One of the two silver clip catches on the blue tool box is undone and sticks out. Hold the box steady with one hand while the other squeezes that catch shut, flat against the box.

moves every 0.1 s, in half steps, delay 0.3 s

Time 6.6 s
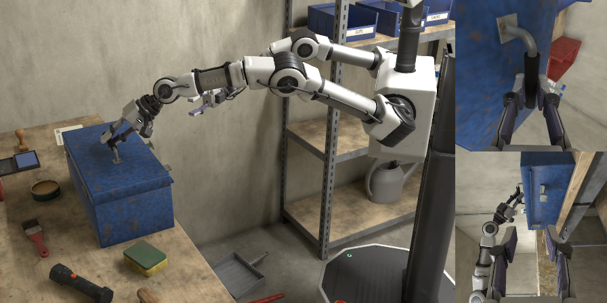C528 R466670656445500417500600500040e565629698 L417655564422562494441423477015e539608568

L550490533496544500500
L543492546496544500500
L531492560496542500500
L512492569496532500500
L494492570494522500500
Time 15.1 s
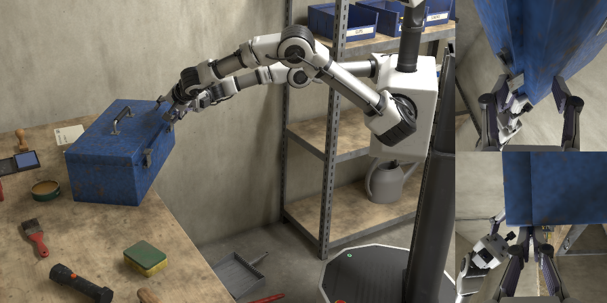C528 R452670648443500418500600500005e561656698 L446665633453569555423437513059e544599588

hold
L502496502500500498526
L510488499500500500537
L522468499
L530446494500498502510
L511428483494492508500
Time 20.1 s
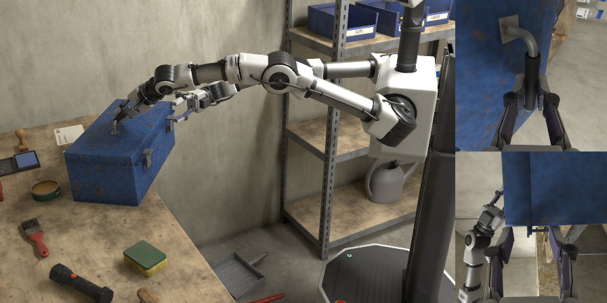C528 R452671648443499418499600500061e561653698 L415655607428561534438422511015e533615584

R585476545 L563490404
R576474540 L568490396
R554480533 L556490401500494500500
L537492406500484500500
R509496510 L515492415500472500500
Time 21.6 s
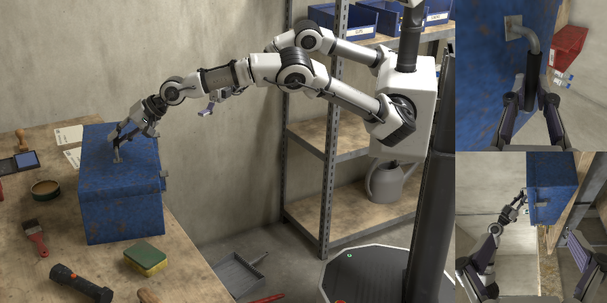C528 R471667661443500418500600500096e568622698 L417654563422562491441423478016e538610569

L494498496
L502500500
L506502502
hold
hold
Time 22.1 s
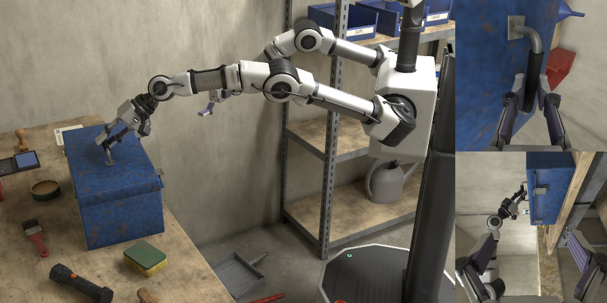C528 R471666661443500418500600500096e568622698 L412654560424562479445422469017e533617574

hold
hold
R504496500
hold
hold
R504498500
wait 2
L506500504502496500517
L506498504502496500519
L508494504
L516486505502498502523
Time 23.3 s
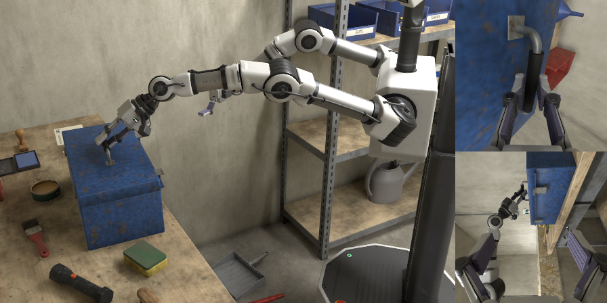C528 R471666661443500418500600500096e568622698 L412654560424561479446422469017e533618574

L539468510
L561450517500500500540
L584438525500500500540
L592440531500500500530
L584450529
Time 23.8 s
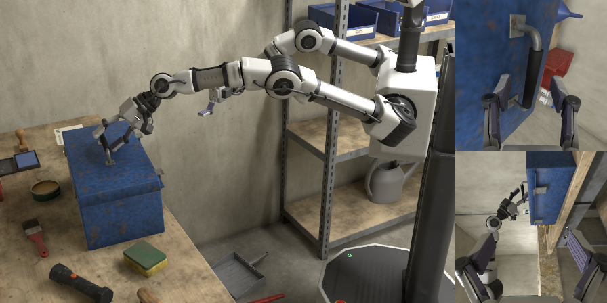C528 R471667661443500418500600500096e568622698 L416651562424561479446422468058e539608573

L565462524
L539480514
hold
hold
hold
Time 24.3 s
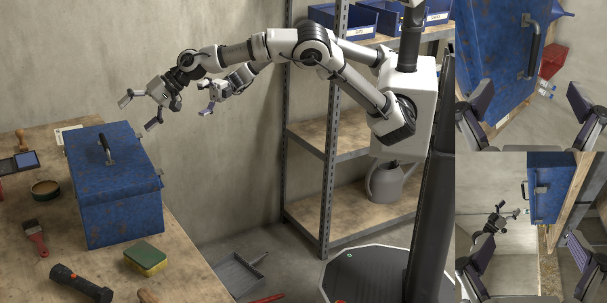C528 R471666661443499418499600500096e568622698 L433639567423560479447421468096e552592569

hold
L506496502
hold
hold
hold
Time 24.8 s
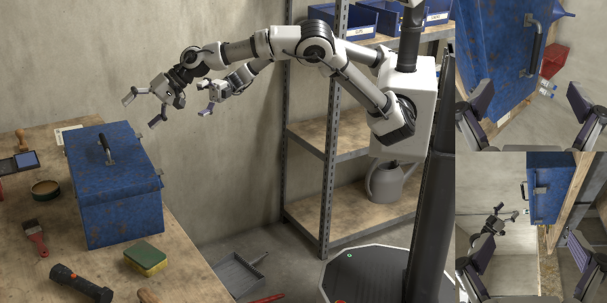C528 R471666661443500418500600500096e568622698 L434639568424561479446422468096e554591569

hold
hold
hold
hold
hold
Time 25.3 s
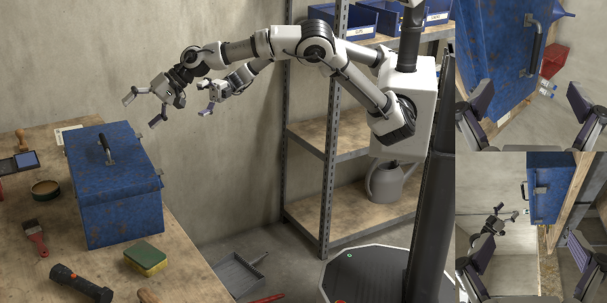C528 R471666661443500418500600500096e568622698 L434639568424561479446422468096e554591569

hold
hold
hold
hold
hold
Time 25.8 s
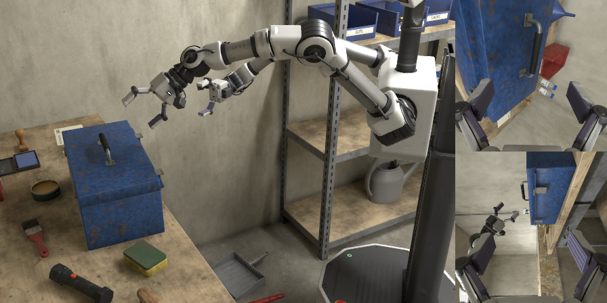C528 R471666661443500418500600500096e568622698 L434639568424561479446422468096e554591569

done
